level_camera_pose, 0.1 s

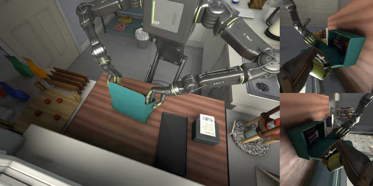R -160 609 436, -18 67 -72, 97 0 -24, 0, tips 15 31 123, 23 42 123, 4 48 123, -13 54 121, -28 54 109. L 51 607 330, -50 67 -55, 74 1 -67, 2, tips 17 -29 122, 21 -44 122, 4 -46 124, -13 -50 121, -27 -52 109. Base. Camera 770, -1 83 55, 100 1 0
R460652359482567428597500476000t500500500i500500500m500500500r500500500l500500500 L513652332450567445574501433002t500500500i500500500m500500500r500500500l500500500 B500500500

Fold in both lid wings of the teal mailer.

R463653359474567430594500465000t502516495i497494497m500498499 L511652334457567439582501442000t500488498i499506499m500504499r500502500
